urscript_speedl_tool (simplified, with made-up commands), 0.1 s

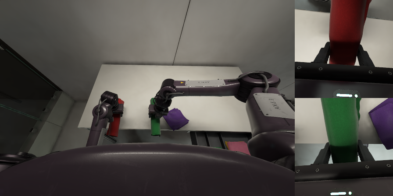R 52 641 253, -13 99 0, 99 13 0, 57. L -208 642 264, -10 100 0, -100 -10 0, 57. Base. Head 0 58. Camera 1641, 0 85 53, 100 0 0

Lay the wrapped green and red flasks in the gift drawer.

right: speedl(in_tool([0.001, 0.005, 0.000, 0.00, 0.00, 0.00]), a=5)
right: rq_move(134)
left: speedl(in_tool([-0.001, -0.004, -0.001, 0.00, 0.00, 0.00]), a=5)
left: rq_move(136)
set_base([-0.013, -0.033, 0.00])
set_head([0.00, 0.00])
